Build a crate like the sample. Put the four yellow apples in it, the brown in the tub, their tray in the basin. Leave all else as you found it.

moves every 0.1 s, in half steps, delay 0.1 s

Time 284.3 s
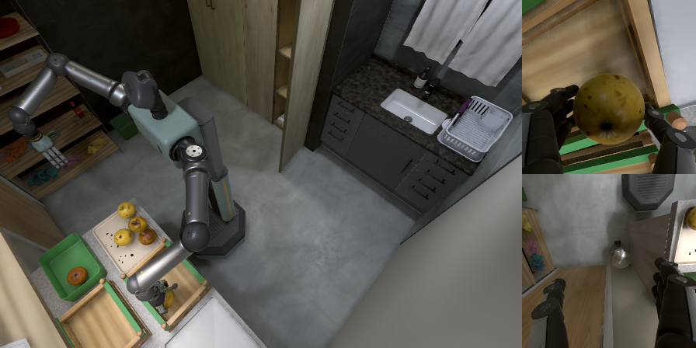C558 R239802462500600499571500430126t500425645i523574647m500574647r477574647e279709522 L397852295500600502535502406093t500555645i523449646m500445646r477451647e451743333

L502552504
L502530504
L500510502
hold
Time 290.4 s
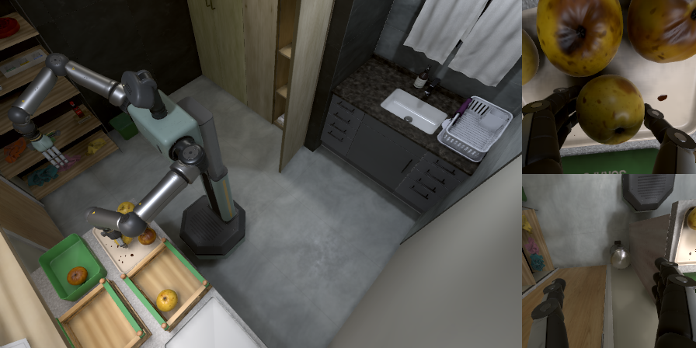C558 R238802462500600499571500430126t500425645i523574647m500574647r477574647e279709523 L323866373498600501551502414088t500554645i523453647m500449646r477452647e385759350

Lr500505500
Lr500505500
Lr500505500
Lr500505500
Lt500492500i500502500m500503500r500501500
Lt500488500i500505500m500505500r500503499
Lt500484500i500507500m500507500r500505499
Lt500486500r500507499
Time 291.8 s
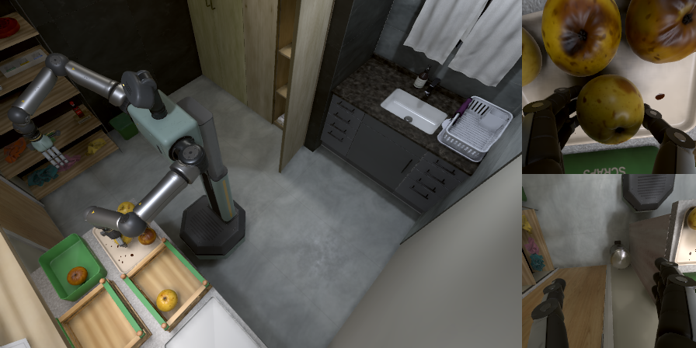C558 R238802462500600499571500430126t500425645i523574647m500574647r477574647e279709523 L323863373498600501551502414085t500552645i523454647m500450646r477458647e386758350

L508392499
L511382495e513420493
L521392490500500498500e519416494
L547416473e542430482
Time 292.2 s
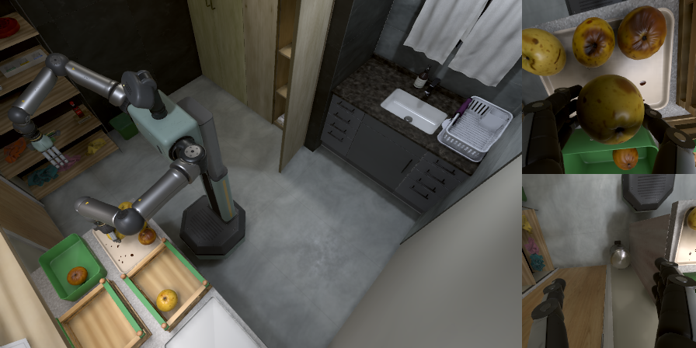C558 R238802462500600499571500430126t500425645i523574647m500574647r477574647e279709523 L324840372498600501551502414085t500553645i523454647m500450646r477458647e389743347

L571442455e565440473
L588470445e580458468
L595488442e584482469
L597498442e590496470
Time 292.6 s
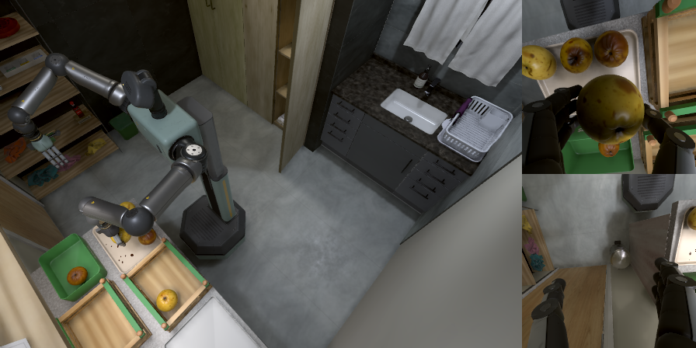C558 R238802462500600499571500430126t500425645i523574647m500574647r477574647e279709523 L337830364498600501551502414085t500552645i523454647m500450646r477458647e403730341

L595496442e593498474
L597496442e595502480
L595496442e596502486
L595496444e591504494
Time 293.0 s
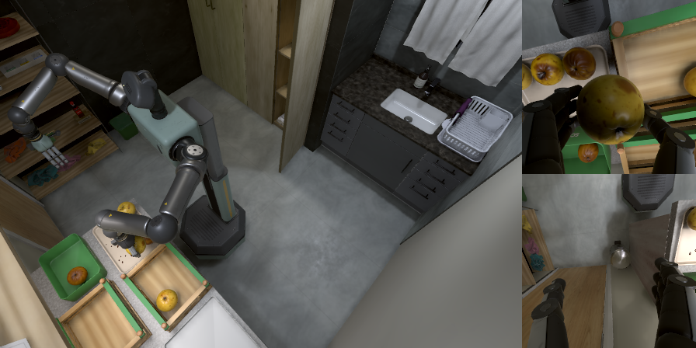C558 R238802462500600499571500430126t500425645i523574647m500574647r477574647e279709523 L360830349498600501551502414085t500553645i523454647m500450646r477458647e425729335

L597496442
L597496442
L597498440
L595498440498500498500
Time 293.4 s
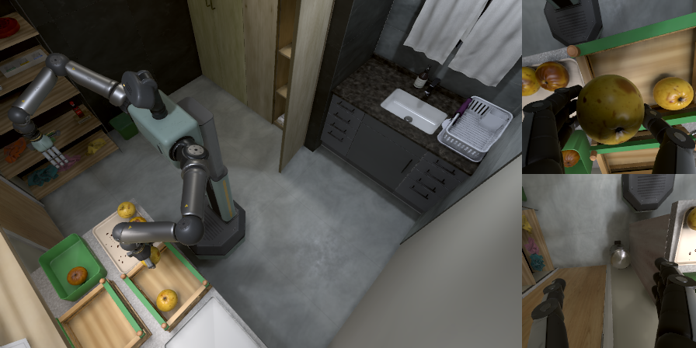C558 R239802462500600499571500430126t500425645i523574647m500574647r477574647e279709523 L378830338498600502551502414085t500553645i523454647m500450646r477458647e448731334

L593496442
L595496442
L593504444
L582528451
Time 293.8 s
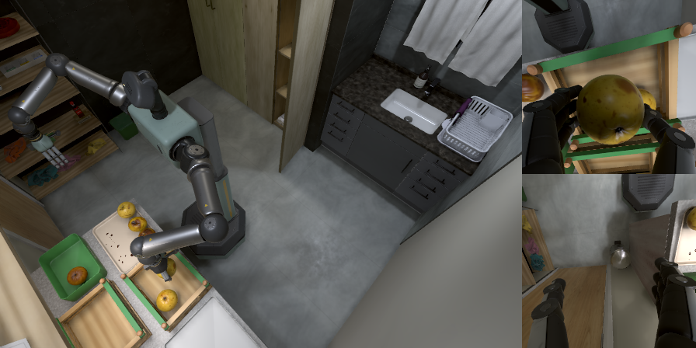C558 R239802462500600499571500430126t500425645i523574647m500574647r477574647e279709522 L402830323499600502551502414085t500553645i523454647m500450646r477458647e468736338

L569556459
L541582476
L517598492
Re499500494 L504596500e477538487
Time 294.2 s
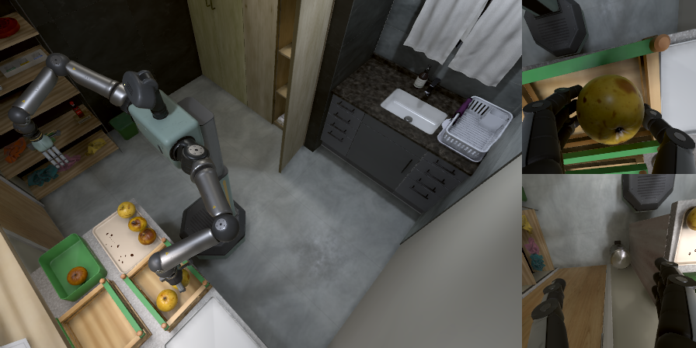C558 R239802462499600499571500430126t500425645i523574647m500574647r477574647e279709522 L414845315500600502551502414085t500553645i523454647m500451646r477458647e476743341

L500584502e477542487
L502560504
L502532504
L502512504
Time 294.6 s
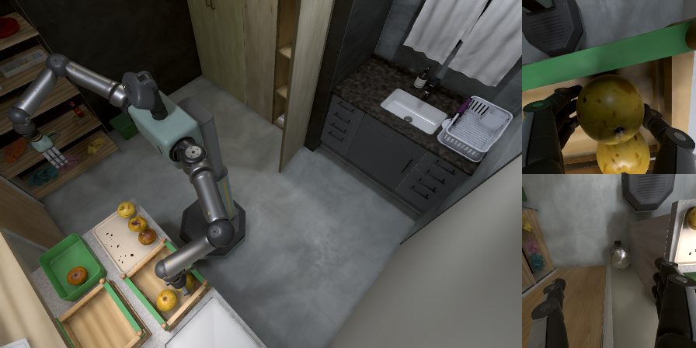C558 R239802462500600499571500430126t500425645i523574647m500574647r477574647e279710522 L414862315500600501551501414085t500553645i523454647m500451646r477458647e472750339

hold
hold
hold
hold
L500496502
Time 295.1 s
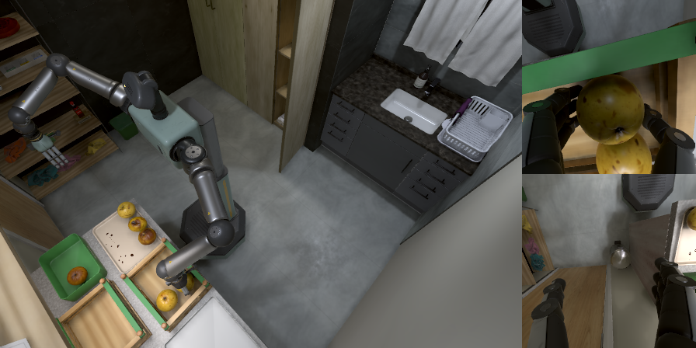C558 R239802462500600499571500430126t500425645i523574647m500574647r477574647e279710522 L415863315500600501551501414085t500553645i523454647m500451646r477458647e472750339

L498494504
hold
hold
L500496502
